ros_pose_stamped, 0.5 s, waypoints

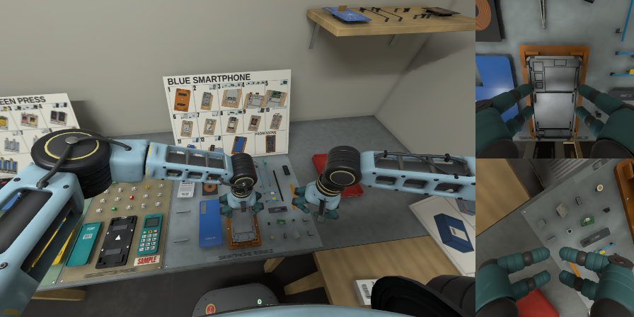R 331 -266 77, 0 0 -100, 51 86 0, 10, tips 19 -13 109, 19 13 109, -19 13 109, -19 -14 109. L 379 -55 33, 0 0 -100, -1 -100 0, 62, tips 19 39 122, 19 -39 123, -19 -39 123, -19 39 122. Base. Head -8 50. Camera 130 -12 602, 64 -8 -77, -13 -99 0
right_pose: {position: {x: 0.3311, y: -0.2659, z: 0.0768}, orientation: {x: -0.263, y: -0.965, z: 0.000, w: 0.000}}
right_gripper: {position: 0.0104}
right_thumb: {thumb_x: 0.0186, thumb_y: -0.0133, thumb_z: 0.1090}
right_index: {index_x: 0.0186, index_y: 0.0133, index_z: 0.1089}
right_middle: {middle_x: -0.0186, middle_y: 0.0133, middle_z: 0.1089}
right_ring: {ring_x: -0.0186, ring_y: -0.0136, ring_z: 0.1089}
left_pose: {position: {x: 0.3788, y: -0.0554, z: 0.0326}, orientation: {x: 1.000, y: -0.006, z: 0.002, w: 0.002}}
left_gripper: {position: 0.0623}
left_thumb: {thumb_x: 0.0186, thumb_y: 0.0393, thumb_z: 0.1223}
left_index: {index_x: 0.0186, index_y: -0.0392, index_z: 0.1227}
left_middle: {middle_x: -0.0186, middle_y: -0.0390, middle_z: 0.1226}
left_ring: {ring_x: -0.0186, ring_y: 0.0393, ring_z: 0.1224}
base: {forward: 0.0000, left: 0.0000, turn_left: 0.000}
head: {pan: -0.131, tilt: 0.872}

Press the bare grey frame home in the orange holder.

right_pose: {position: {x: 0.3312, y: -0.2658, z: 0.0767}, orientation: {x: -0.263, y: -0.965, z: 0.000, w: 0.000}}
right_gripper: {position: 0.0108}
right_thumb: {thumb_x: 0.0186, thumb_y: -0.0135, thumb_z: 0.1091}
right_index: {index_x: 0.0186, index_y: 0.0135, index_z: 0.1091}
right_middle: {middle_x: -0.0186, middle_y: 0.0135, middle_z: 0.1091}
right_ring: {ring_x: -0.0186, ring_y: -0.0138, ring_z: 0.1091}
left_pose: {position: {x: 0.3728, y: -0.0551, z: 0.0365}, orientation: {x: 1.000, y: -0.006, z: 0.002, w: 0.002}}
left_gripper: {position: 0.0531}
left_thumb: {thumb_x: 0.0186, thumb_y: 0.0333, thumb_z: 0.1164}
left_index: {index_x: 0.0186, index_y: -0.0312, index_z: 0.1147}
left_middle: {middle_x: -0.0186, middle_y: -0.0310, middle_z: 0.1146}
left_ring: {ring_x: -0.0186, ring_y: 0.0313, ring_z: 0.1144}
base: {forward: 0.0001, left: 0.0000, turn_left: 0.000}
